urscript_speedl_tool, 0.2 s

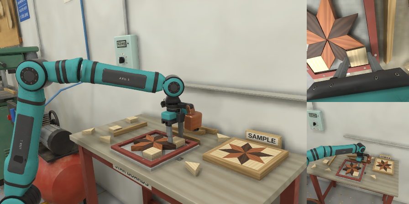R 68 391 1000, 0 100 0, 75 0 66, 53. Camera 1291, -2 22 97, 100 7 0

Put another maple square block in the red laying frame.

speedl(in_tool([0.005, -0.002, 0.004, 0.00, 0.00, 0.00]), a=5)
rq_move(154)
